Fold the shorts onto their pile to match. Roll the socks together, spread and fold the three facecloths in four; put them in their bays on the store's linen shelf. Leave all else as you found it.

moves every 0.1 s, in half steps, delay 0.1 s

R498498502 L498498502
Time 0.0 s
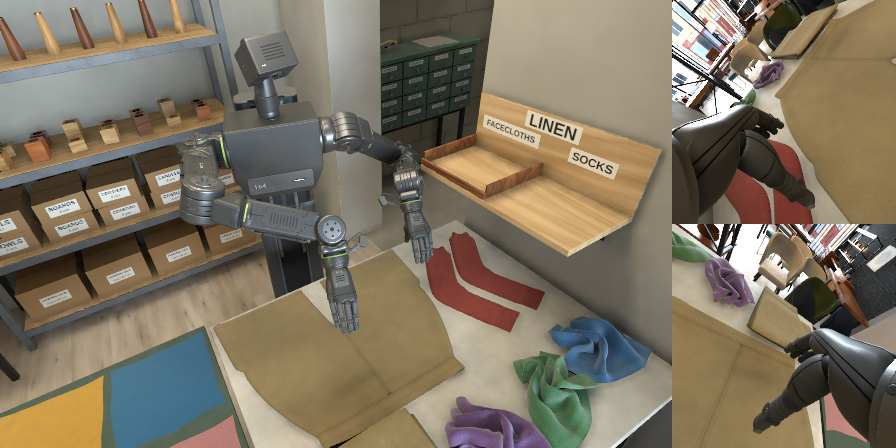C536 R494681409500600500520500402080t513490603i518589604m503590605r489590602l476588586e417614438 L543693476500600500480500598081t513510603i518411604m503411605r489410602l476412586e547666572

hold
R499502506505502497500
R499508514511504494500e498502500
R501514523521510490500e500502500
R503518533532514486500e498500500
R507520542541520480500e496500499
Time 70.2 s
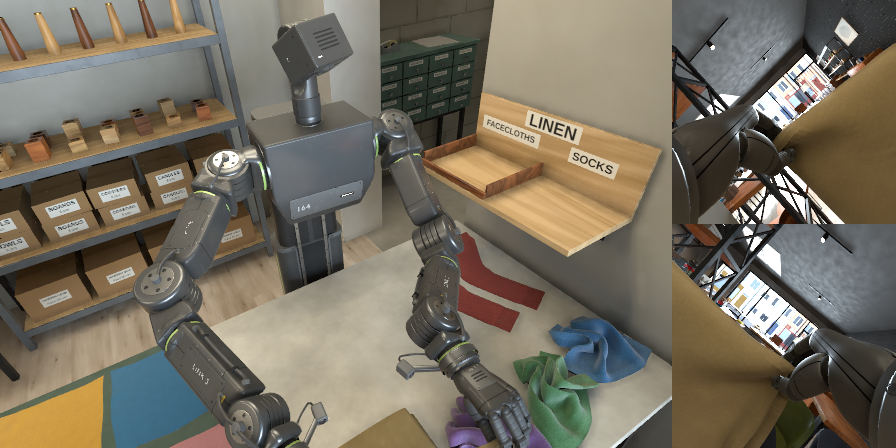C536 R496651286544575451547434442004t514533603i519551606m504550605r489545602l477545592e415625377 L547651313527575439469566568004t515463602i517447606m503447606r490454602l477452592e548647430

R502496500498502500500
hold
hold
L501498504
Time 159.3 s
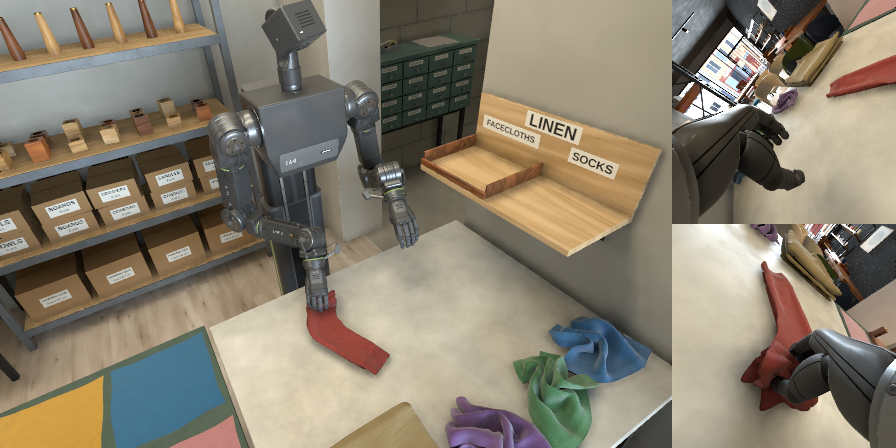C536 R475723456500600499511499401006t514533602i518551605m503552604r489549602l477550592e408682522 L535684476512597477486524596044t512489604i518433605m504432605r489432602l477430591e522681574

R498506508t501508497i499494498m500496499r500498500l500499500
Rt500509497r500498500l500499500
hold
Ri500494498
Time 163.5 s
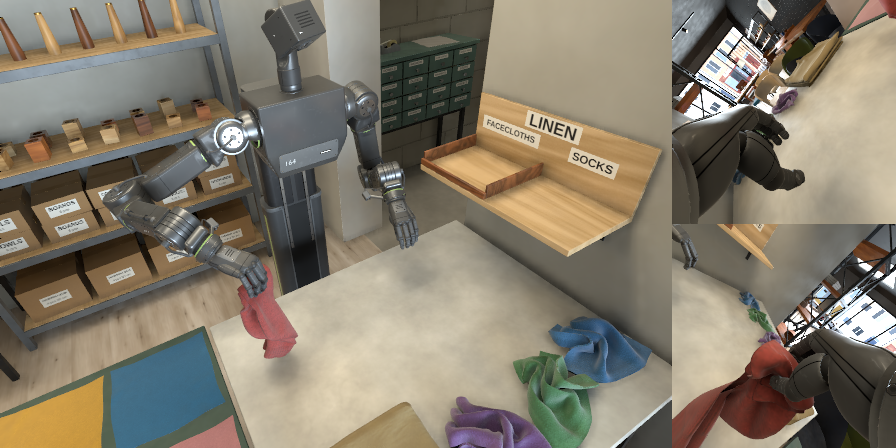C536 R446650404524597493593475472004t516533603i517551605m503549605r489545602l476547592e361627462 L535684475512597478486524596044t512489604i518433605m504432605r489432602l477430591e522681574

hold
hold
hold
R503498505
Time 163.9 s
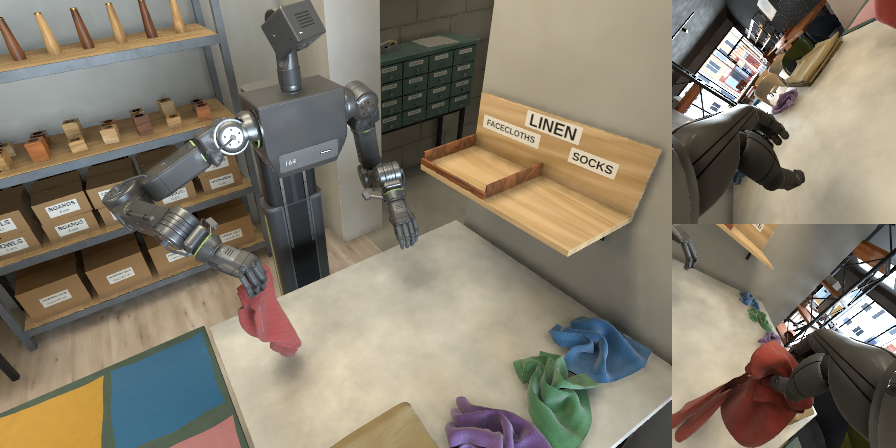C536 R446650404524597493593475472004t516533603i517551605m503549605r489545602l476547592e361627462 L535684475512597478486524596044t512489604i518433605m504432605r489432602l477430591e522681574

hold
R503498505
hold
hold
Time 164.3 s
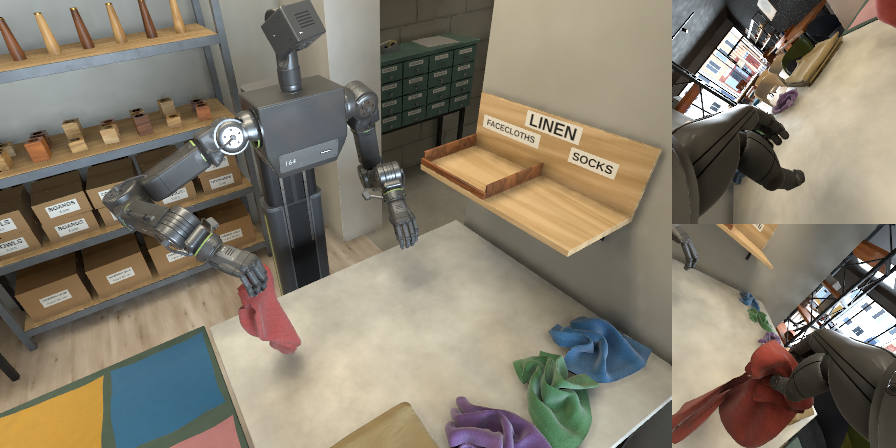C536 R447650404524597493593475472004t516533603i517551605m503549605r489545602l476547592e361627462 L535684475512597478486524596044t512489604i518433605m504432605r489432602l477430591e522681574

hold
hold
hold
hold
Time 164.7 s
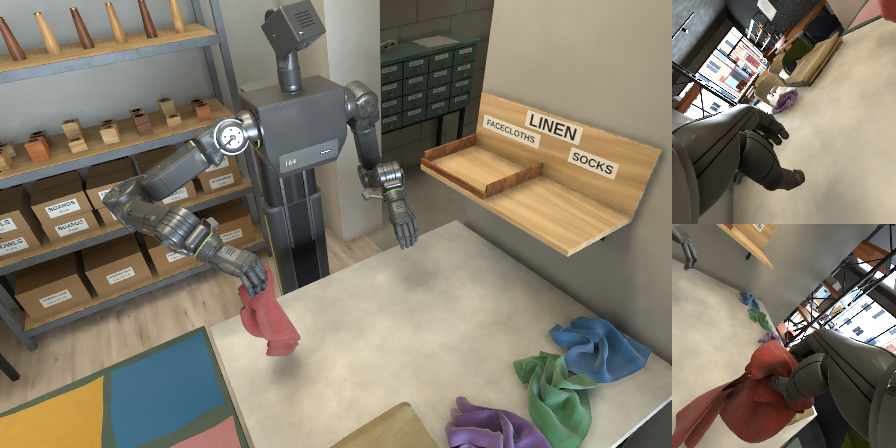C536 R447650404524597493593475472004t516533603i517551605m503549605r489545602l476547592e361627462 L535684475512597478486524596044t512489604i518433605m504432605r489432602l477430591e522681574

hold
hold
hold
hold
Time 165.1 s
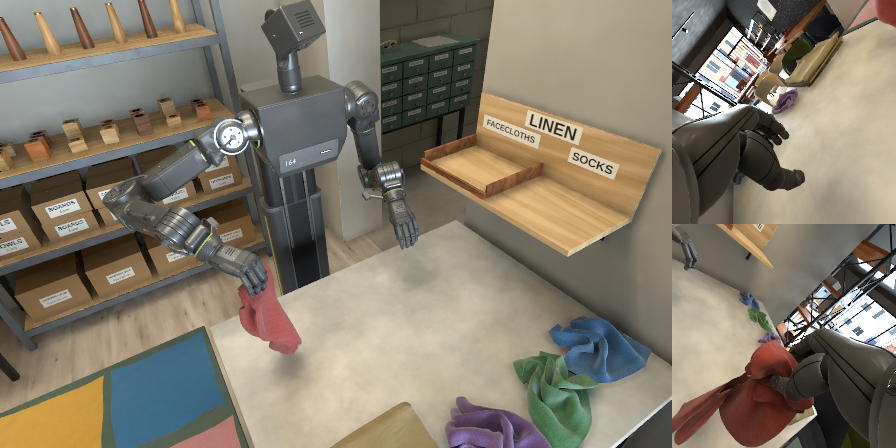C536 R447650404524597493593475472004t516533603i517551605m503549605r489545602l476547592e361627462 L535684475512597478486524596044t512489604i518433605m504432605r489432602l477430591e522681574

R508508508500498500500
R517518516498496500500
R527532524498492498500
R534538530498490498500
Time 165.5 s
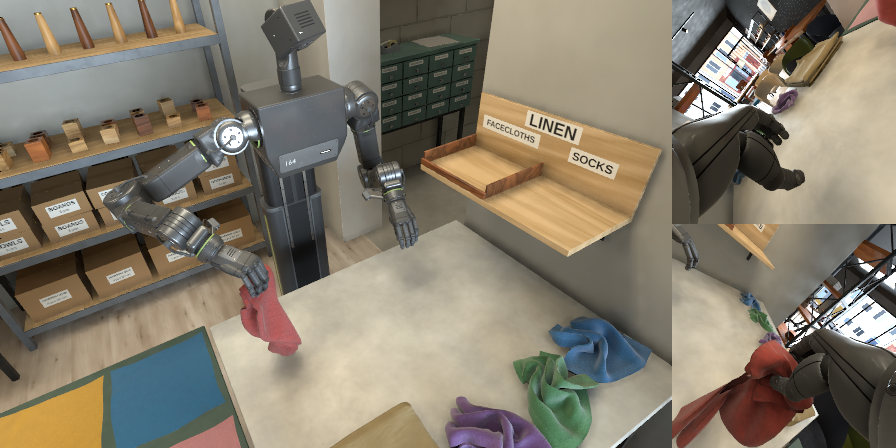C536 R448651405524597493593475473004t516533603i517551605m503549605r489545602l476547592e362628462 L535684476512597478486524596044t512489604i518433605m504432605r489432602l477430591e522681574

R541540536500490498500
R545538538500492500500
R548534541500492500500
R550532542500492500500
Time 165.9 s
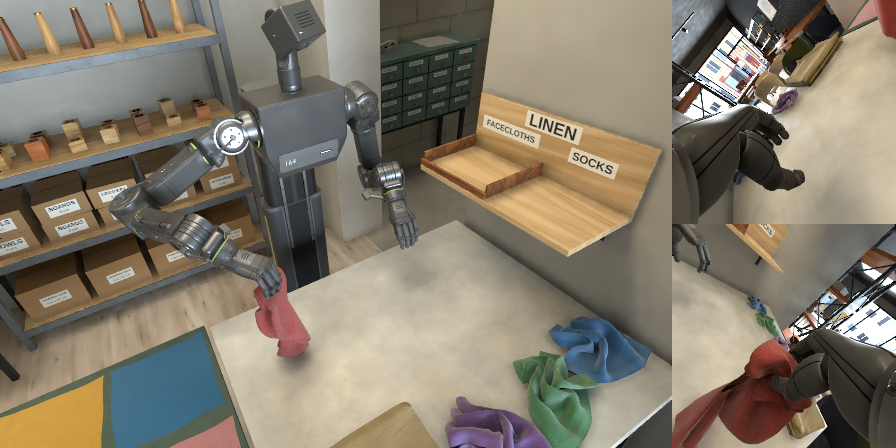C536 R454659410525597494594474478004t516533603i517551605m503549605r489545602l476547592e364634461 L535684475512597478486524596044t512489604i518433605m504432605r489432602l477430591e522681574

R552530542500492500500
R554528543500492500500
R555526541
R555526539498494500500
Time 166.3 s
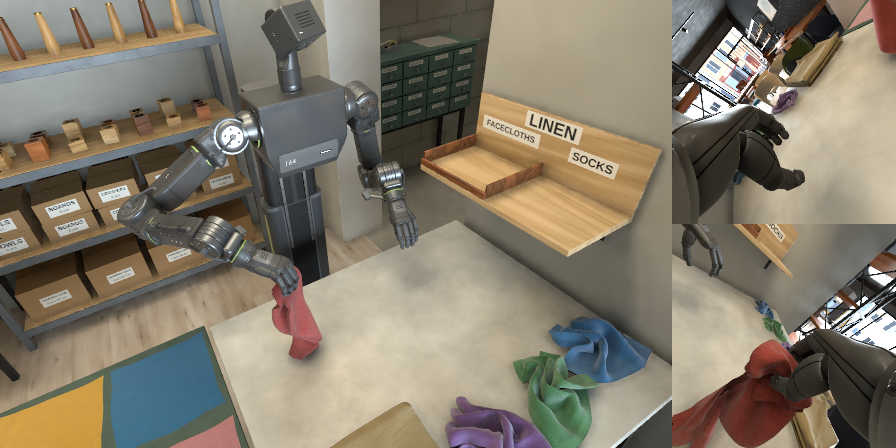C536 R463664416526597495595474482004t516533603i517551605m503549605r489545602l476547592e368640460 L535684476512597478486524596044t512489604i518433605m504432605r489432602l477430591e522681574

R555528537498494498500
R556528535499494496500t498511496
R556530533499494496500
R558530533499494496500l500499500
